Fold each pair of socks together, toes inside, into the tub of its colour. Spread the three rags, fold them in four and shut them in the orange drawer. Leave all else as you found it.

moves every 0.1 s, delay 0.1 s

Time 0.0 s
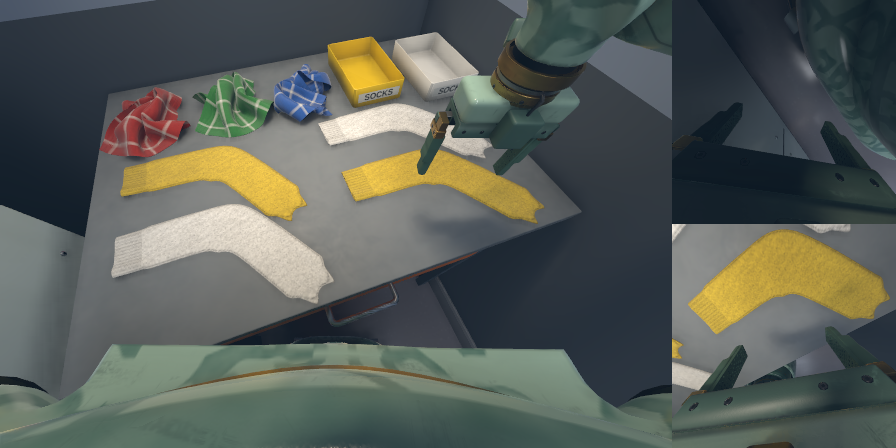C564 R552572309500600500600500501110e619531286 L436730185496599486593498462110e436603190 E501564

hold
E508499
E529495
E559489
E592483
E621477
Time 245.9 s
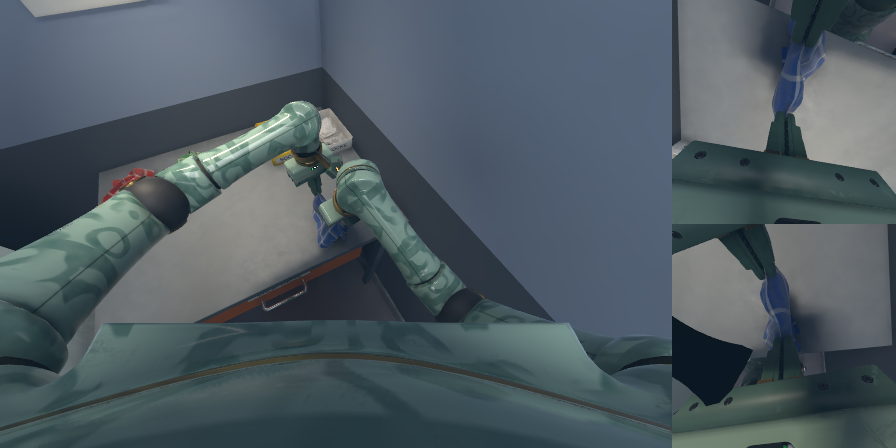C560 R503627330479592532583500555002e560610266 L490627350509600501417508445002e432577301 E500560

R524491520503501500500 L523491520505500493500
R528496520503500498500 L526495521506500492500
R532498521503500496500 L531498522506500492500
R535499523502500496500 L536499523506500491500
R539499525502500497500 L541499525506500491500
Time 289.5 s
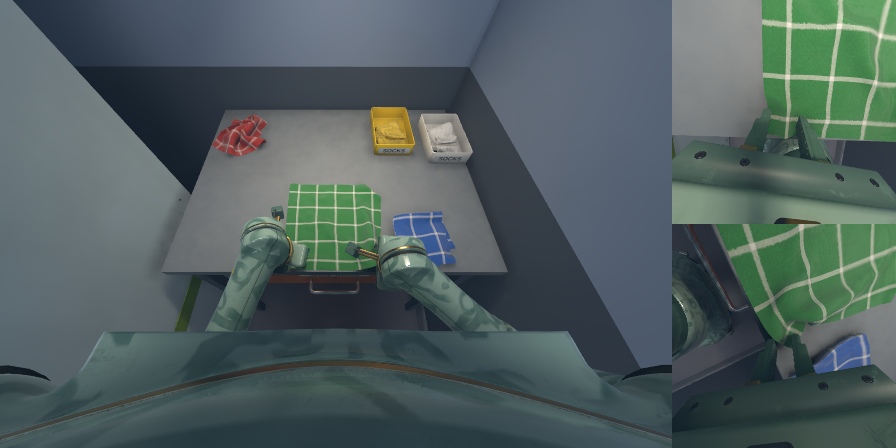C560 R532642303500594535508465593022e588612242 L474645305504597524599500484049e444616230 E500560

R517500495496500500500 L492499499
R515496498498500500503 L491494500502501500500
R510492501 L492490501503500499500
R505493501 L495492501503500499500
hold
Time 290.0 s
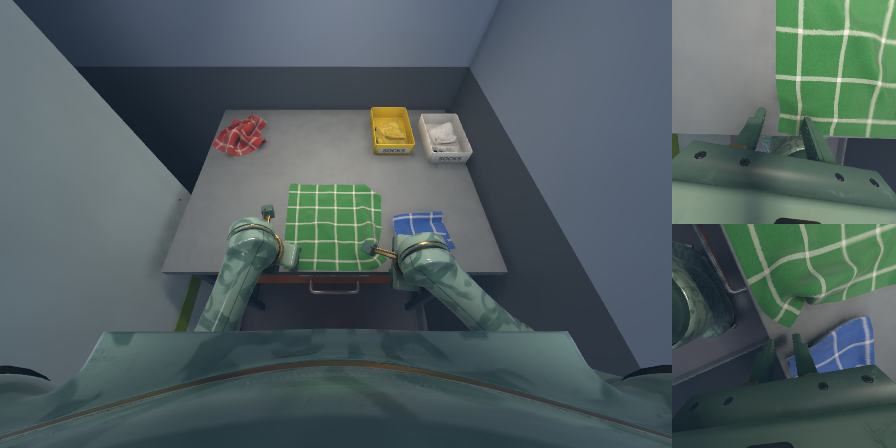C560 R540641302499595531508469595025e593611240 L470642305505596527599500484050e440616229 E500560

L500499500
R500500500
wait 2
R500497500e501498502 L500497500
R500491500e500492501 L500491500e501493501
R500483500e498485499 L500483500e501484501
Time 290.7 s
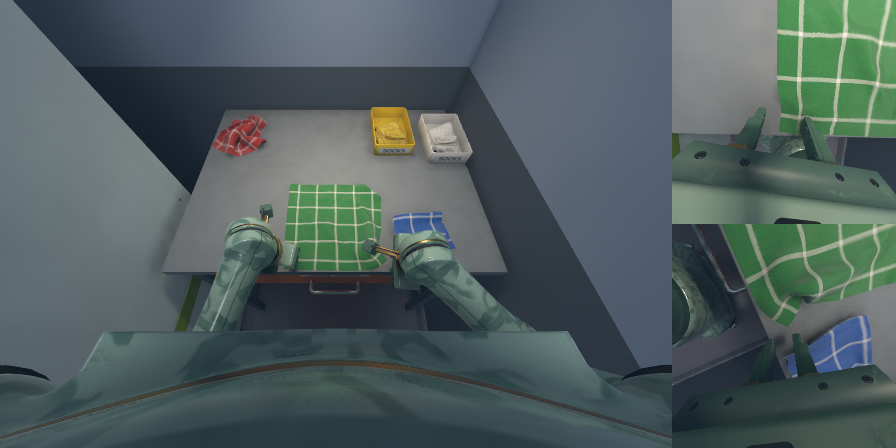C560 R540640302499595531508469595025e593611240 L470642306505596527599500483050e440616229 E500560

R500476500e496480497 L500476500e503479500
R500472499e494479497 L500472500e505478500
R500474499e495480498 L500474500e504478500
R500478500e498479499 L500478500e500479500
R500480500e499479499 L500480499e500479500
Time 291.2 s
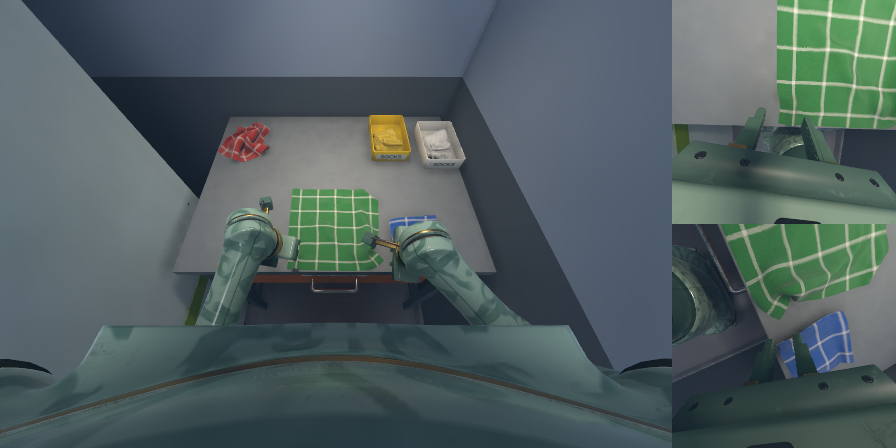C560 R540638305499595531508469595025e591612243 L470640309505596528599500483050e441617233 E500560

R500480500e499479499 L500480499e500479499
R500481499e499479499 L500481500e499479499
R500485500e502478498 L500486500e495478499
Re502485499 Le495486499
hold
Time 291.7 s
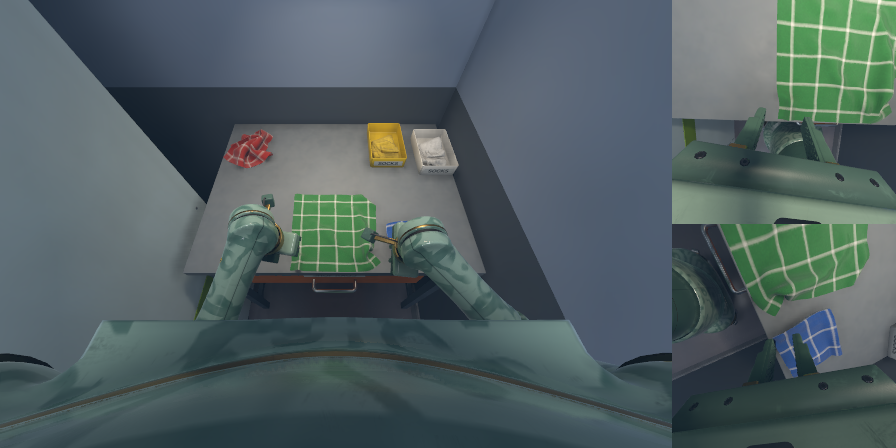C560 R540640308499595531508469595025e591612245 L470642312505596527599500483050e441617235 E500560

hold
R500499500500500500500 L500498500
hold
L500499500500501500500
R499502505499500501500 L500502505500506501500
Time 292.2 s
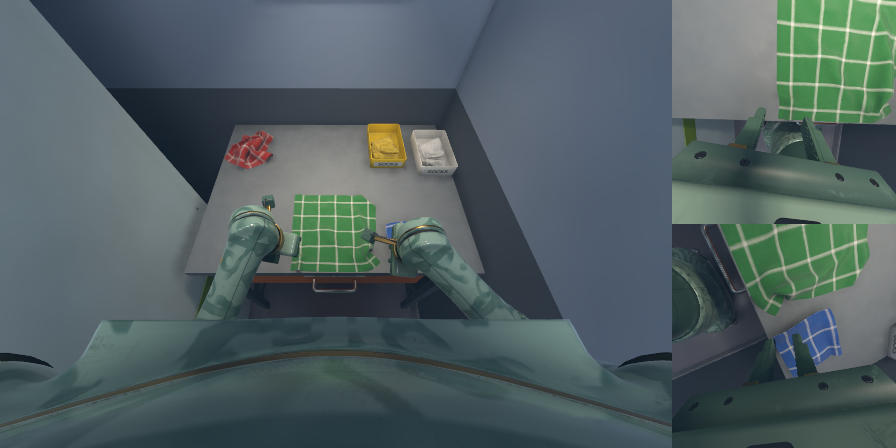C560 R540641308499595531508469595025e591611245 L470642312505596527599500483050e440616235 E500560

R498505511497500501504 L500505510499513501500
R497507514496499502500 L501506513499517501500
R496507514496499502500 L500506514499517501500
R497507513497500502500 L501506513499517501500
R497506513497500502505 L501506513499517501500
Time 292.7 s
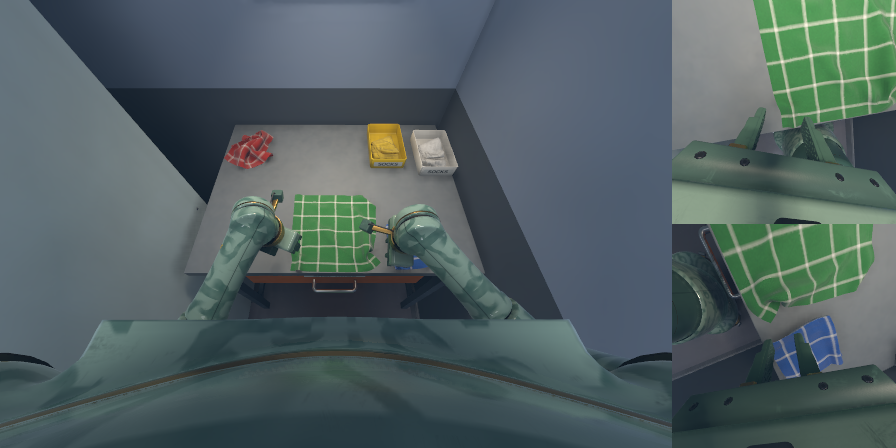C560 R538644314497597526508475596029e590611249 L470645317509597524591502459050e435615242 E500560

R497506513496499502500 L500507513499518501500
R497507514496499502500 L500507513499518500500
R497507514497500503500 L500507512499517500500
R497507514497500503504 L500506512499517501500
R497506513496499502500 L501506512500517501500
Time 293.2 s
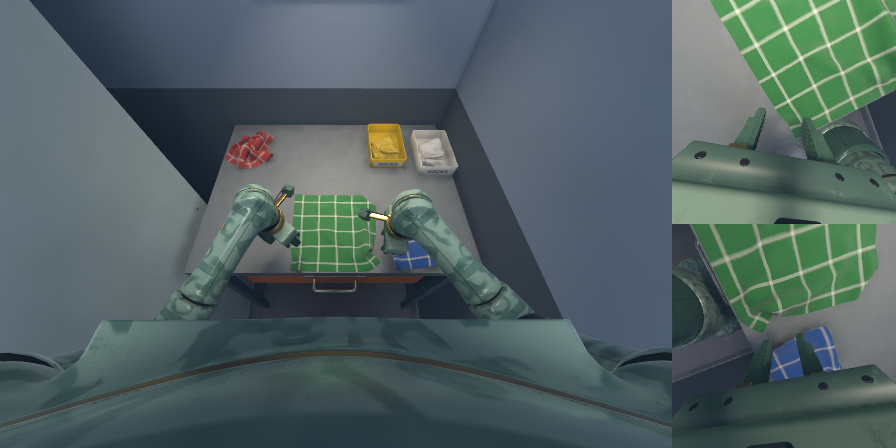C560 R537648321493598519508481598038e587610256 L471649324515597518574501433050e429613252 E500560

R497507513496499502503 L500506513500518501500
R497507514497500502500 L500506513499517501500
R497506514497500502500 L500506512499517501500
R497506513497499502500 L500506512499517501500
R497507513496499502504 L500506513499517501500
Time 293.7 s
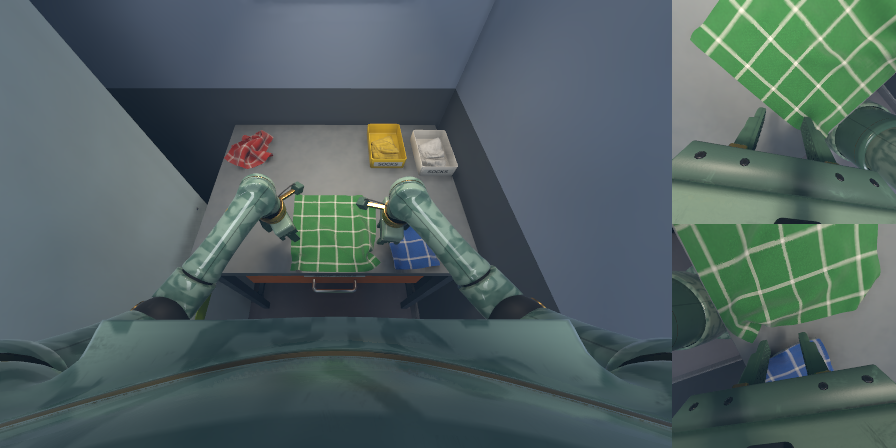C560 R535651329489599512507489599041e584609263 L471653331517598511548502412050e427609261 E500560

R497507513496500502500 L500506513499517500500
R497506514497500503503 L500506512500517500500
R497506513497499503500 L500506512500517501500
R497506513497499502500 L500507512499517501500
R497506513497500502500 L500507512499517501500
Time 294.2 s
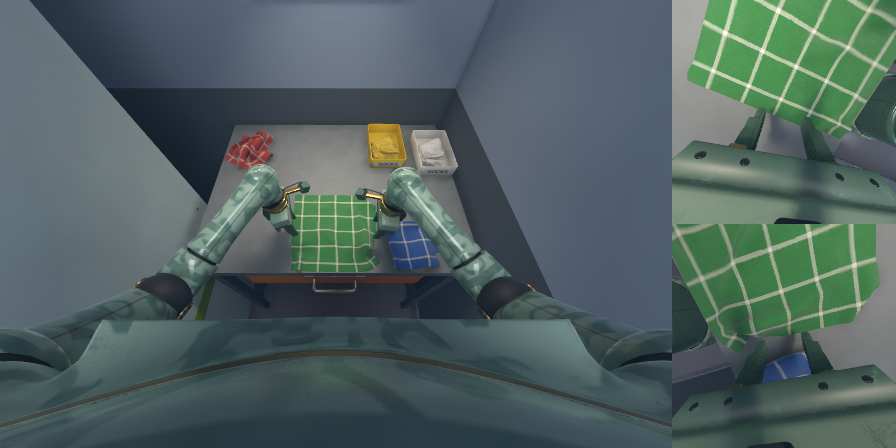C560 R533655336485599505506496600048e580607270 L471656338518598504518501402050e427606270 E500560

R497507513497500502500 L499506512499517501500
R498504508498500501500 L499503508500511501500
R499501503499500500503 L500500503
hold
R500499499 L500499499500500500500
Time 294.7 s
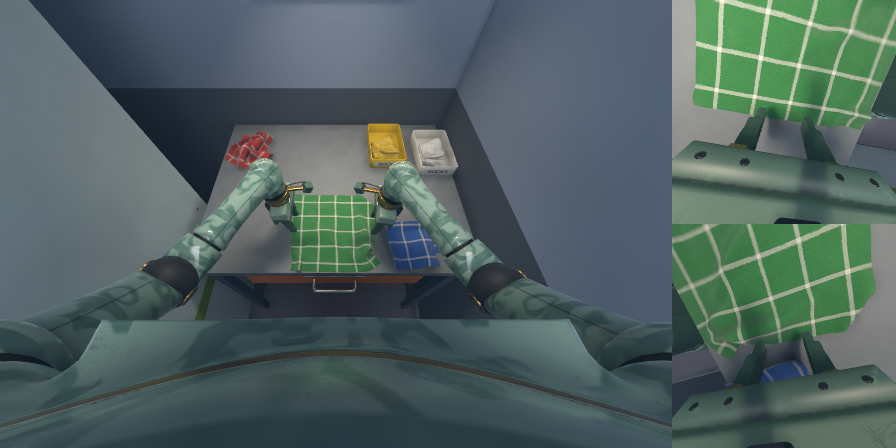C560 R532658340483599501506500600051e576604276 L470658342517599500499500400050e429602277 E500560

hold
hold
hold
R499513500 L499513500
R498525501 L498525501
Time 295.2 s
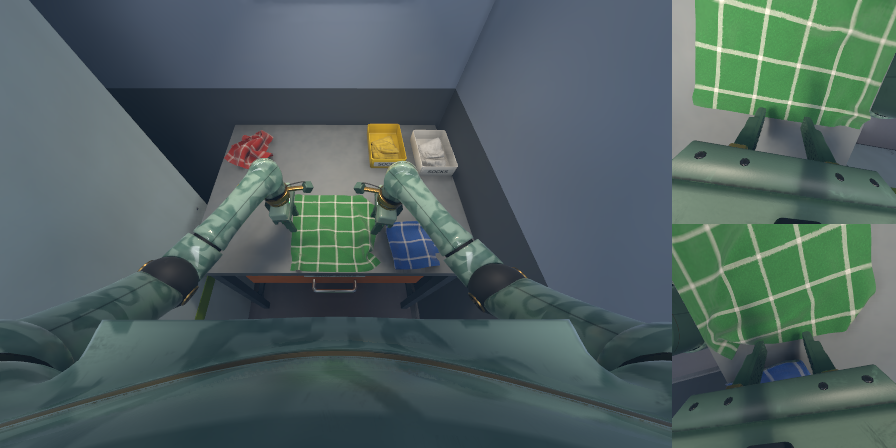C560 R532658341483599501506500600051e576604276 L470659342517599499499500400050e429602277 E500560

R498525501 L499523501
R499516500 L500514501
R500509499 L500507500
R500506499 L499504499
R500503499500500500497
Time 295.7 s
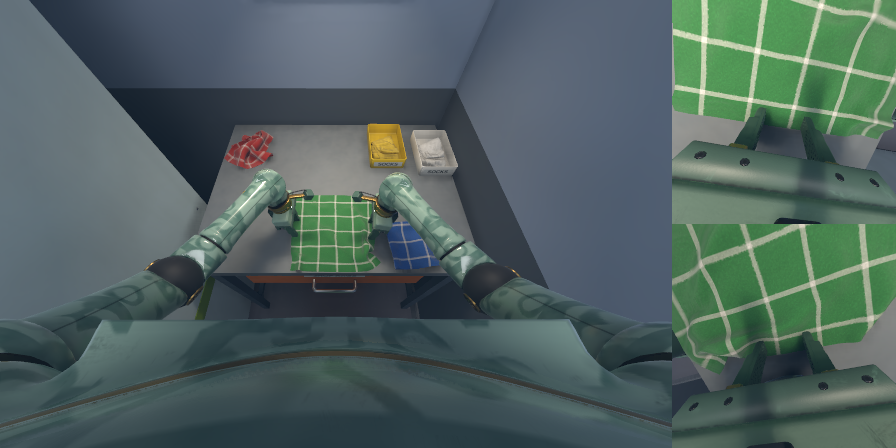C560 R531667341483599501506500600051e574604276 L470668343517599499499500400050e432602278 E500560

hold
hold
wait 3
R500503500499500500490 L500502500500500500490
R500502501499500500490 L500502501500500500490
R500502501500500500492 L500501501499500500490
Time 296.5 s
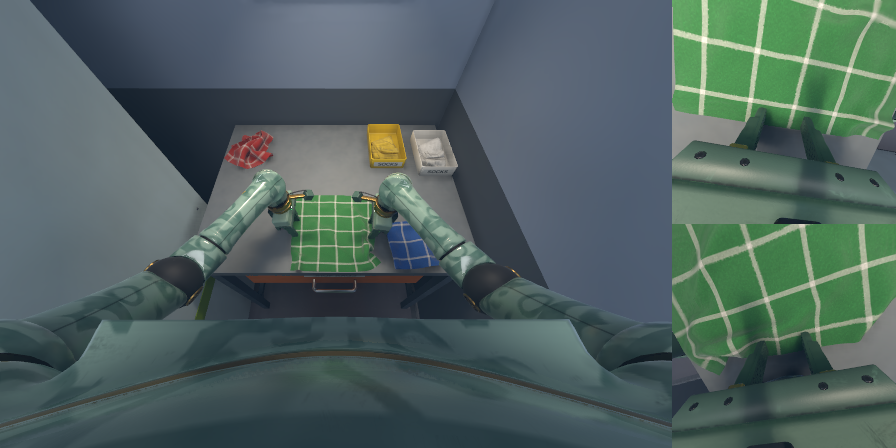C560 R531667341483599502506500600038e574604277 L470668343517598500499500400040e432602277 E500560

R500502501500500500490 L500501501499500500490
R500502500499500500492 L500502501500500500490
R500502500499500500490 L500502501500500500490
R501502501500500501490 L500501501500500500490
R501502501500500501491 L499501501500500500490
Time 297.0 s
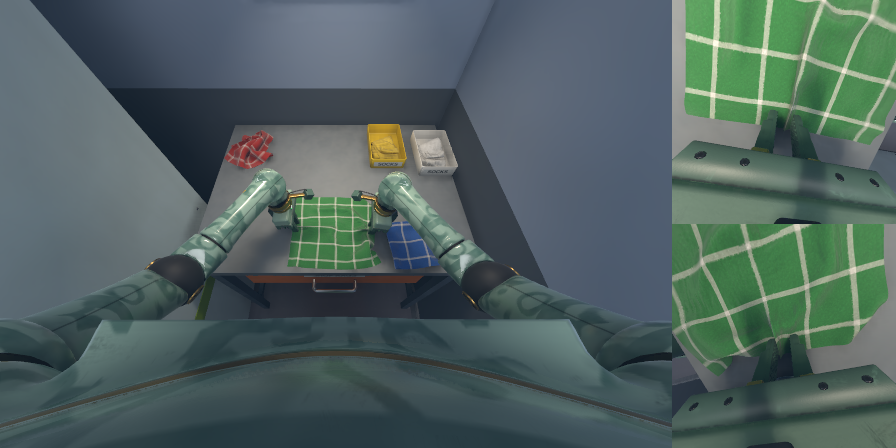C560 R531667342483599501506500600018e573604277 L470668344517598500499500400020e432602278 E500560

R501502501500500500493 L500502501500500500492
R500502501500500499495 L500502501499500500495
hold
L500501500500500500500
hold
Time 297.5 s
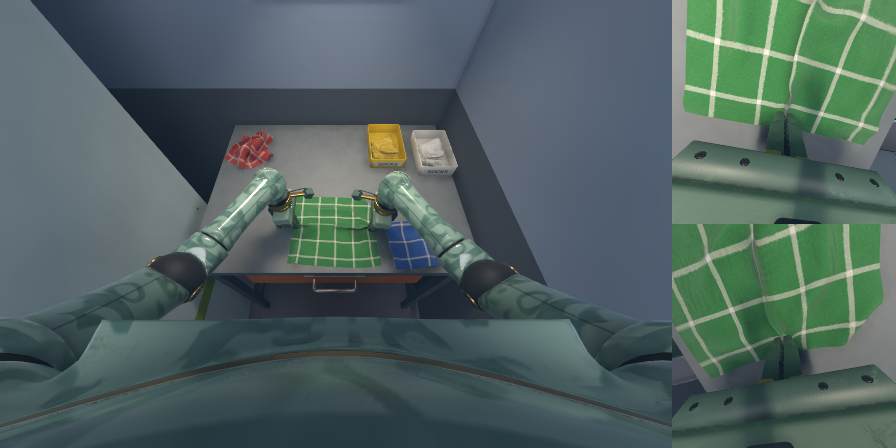C560 R531667343483599502506499600003e573604278 L470668344517598499499500400003e432602279 E500560

hold
hold
R501485502502496500500 L498484499503499500500
R502467505505493500500 L497466498506498500500
R502460506509494500500 L497459500508499500500
